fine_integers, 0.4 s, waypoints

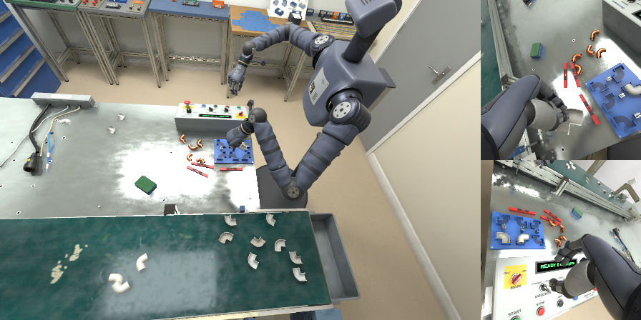R 451 -219 275, -1 0 -100, 51 86 0, 32, tips 15 23 125, 24 70 125, 7 70 125, -10 40 66, -21 39 60. L 440 161 263, -24 -11 -97, -97 -9 25, 0, tips 15 -38 124, 17 -51 125, 7 -44 69, -10 -41 61, -21 -40 56. Base. Camera 506 752 1011, -9 -56 -83, -99 -2 13
45094,-21860,27529,-8231,-30217,38,3159,1504,2323,12469,2378,6951,12541,665,7014,12541,-952,3998,6598,-2083,3924,5978,43974,16080,26297,21479,-19448,-1538,0,1484,-3849,12419,1668,-5129,12528,671,-4370,6879,-998,-4063,6117,-2144,-3976,5569,0,0,0

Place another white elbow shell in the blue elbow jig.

45055,-21853,27542,-8232,-30215,21,3161,1492,2336,12468,2375,6955,12539,662,7018,12538,-956,4046,6547,-2103,3926,5947,39253,7120,20956,18009,-23739,-1543,0,1684,-4349,12319,1745,-4659,12364,669,-4369,6867,-998,-4163,6017,-2144,-3976,5469,-7,5,4
